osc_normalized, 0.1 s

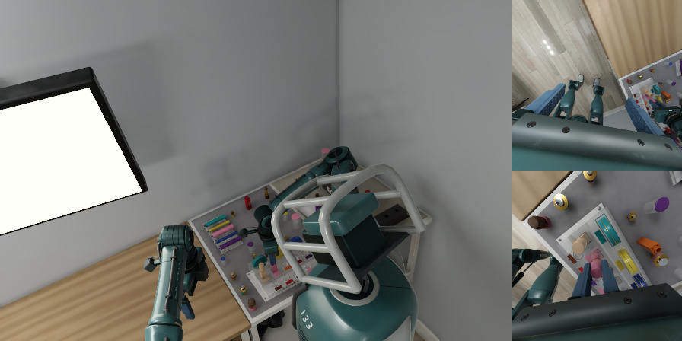R 304 -386 107, -1 1 -100, 31 -95 -1, 18. L 415 -38 385, 0 0 -100, 0 -100 0, 110. Base. Camera 40 519 1253, 23 -75 -62, -97 -19 -13

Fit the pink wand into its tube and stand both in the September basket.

[0.000, -0.002, -0.012, 0.000, 0.000, 0.000, 0.74, 0.000, 0.000, 0.000, 0.000, 0.000, 0.000, -1.00, 0.000, 0.000, 0.000]
